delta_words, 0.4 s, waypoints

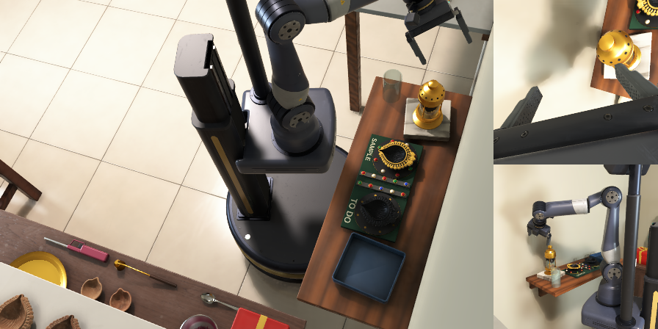R 278 1259 928, 42 75 -52, -90 42 -11, 110. Camera 1514, -17 88 45, 98 19 0

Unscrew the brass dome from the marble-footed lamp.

R left 13 up 14 near 12 tipaway 33 cw 24 tipright 25
